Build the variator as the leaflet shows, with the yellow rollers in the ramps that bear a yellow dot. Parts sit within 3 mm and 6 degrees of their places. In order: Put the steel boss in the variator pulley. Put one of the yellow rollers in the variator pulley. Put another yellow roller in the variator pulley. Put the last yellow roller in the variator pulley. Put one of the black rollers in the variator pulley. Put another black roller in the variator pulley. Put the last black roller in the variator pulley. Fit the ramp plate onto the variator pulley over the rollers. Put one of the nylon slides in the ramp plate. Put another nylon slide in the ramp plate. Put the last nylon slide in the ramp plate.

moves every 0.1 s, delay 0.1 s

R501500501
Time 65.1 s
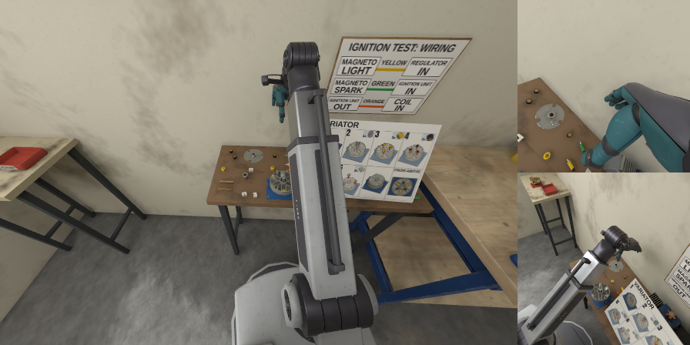C549 R519583405500600500485500599093t515490622i521603619m504605623r487605619l472601598e529547358

R501498501
R500494501e500494500
R500488501e500487500
R500481501e500481500
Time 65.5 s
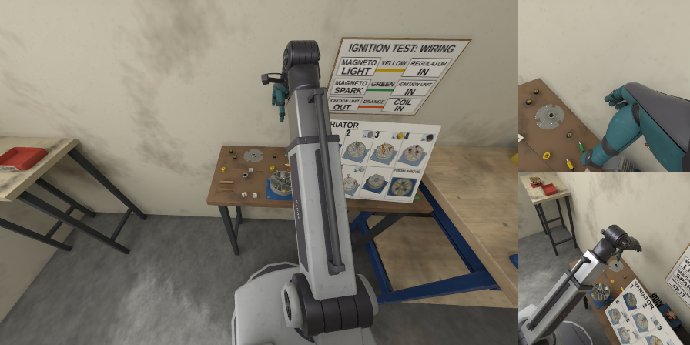C549 R519581405500600500485500599093t515490622i521603619m504605623r487605619l472601598e529547358

R501476501e500476500
R501475501e500475500
R501476501e500476500
R500478501e500477500
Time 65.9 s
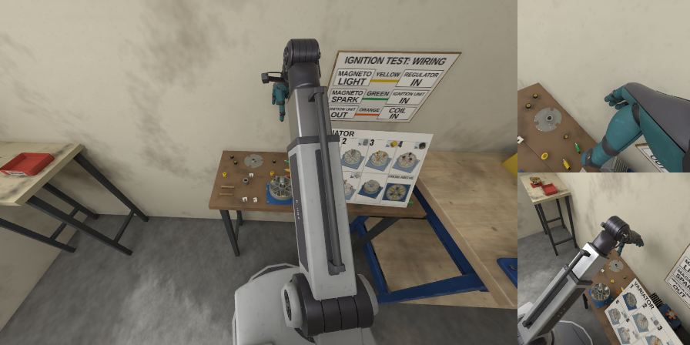C549 R518580402500600500485500599093t515490622i521603619m504605623r487605619l472601598e528545356

R500478501e500478500
R501479501e500479500
R501479501e500479500
R501480501e500480500
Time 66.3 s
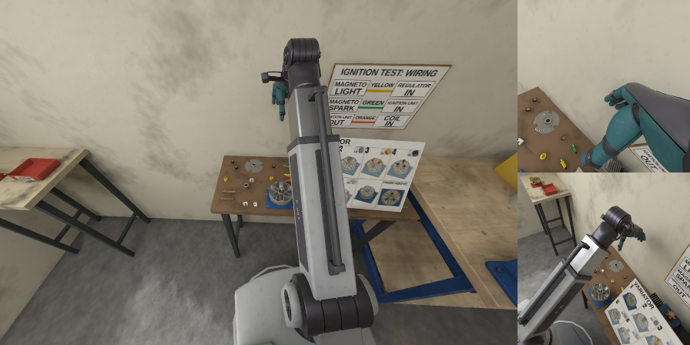C549 R520584398500600500485500599093t515490622i521603619m504605623r487605619l472601598e530549352

R500482501e500481500
R500480501e500479500
R501477501e500477500
R501477501e500477500
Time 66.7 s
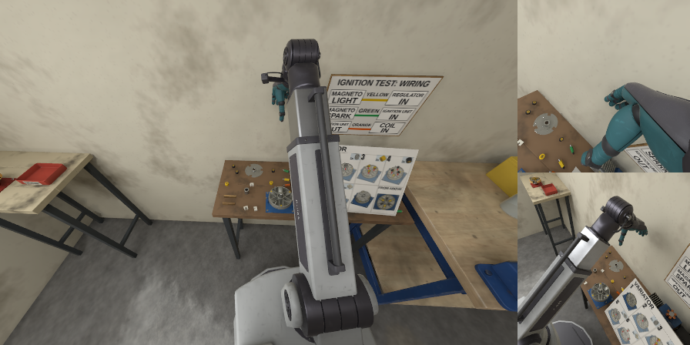C549 R520577401500600500485500599093t515490622i521603619m504605623r487605619l472601598e530542355

R501479501e500479500
R500483501e500482500
R501488502e500487500
hold
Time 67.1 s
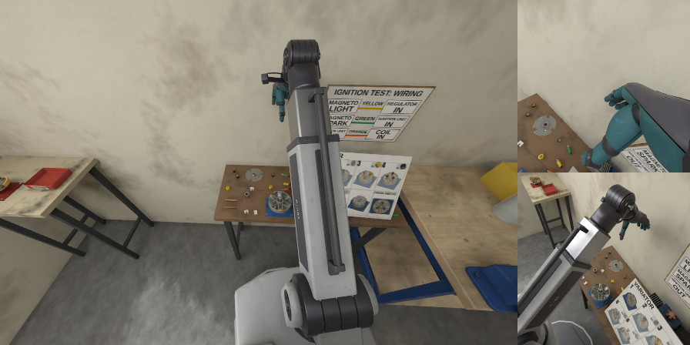C549 R519581399500600500485500599093t515490622i521603619m504605623r487605619l472601598e528547352

hold
hold
hold
hold
B500502500
